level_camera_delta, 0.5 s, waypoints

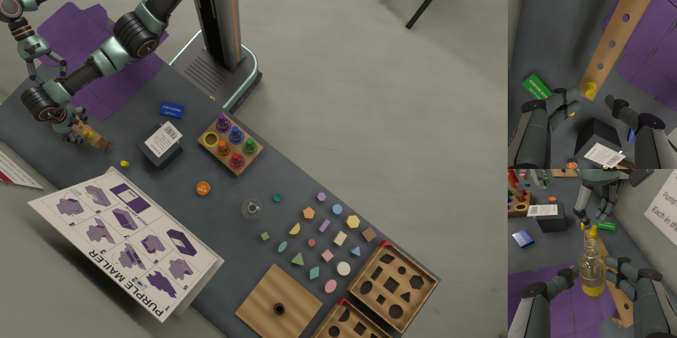R -641 1109 478, 34 63 -70, -83 -14 -54, 30, tips 0 -24 144, 12 24 146, -12 23 146. L -564 1149 330, 0 100 0, 27 0 96, 34, tips 0 26 145, 12 -25 146, -12 -25 146. Base. Camera 1303, 0 99 17, 100 0 0

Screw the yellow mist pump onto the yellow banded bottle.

R500500500500500500486t500528488i500476491m500474490 L498525500500500500499t500500500i500500500m500500500 B500500500
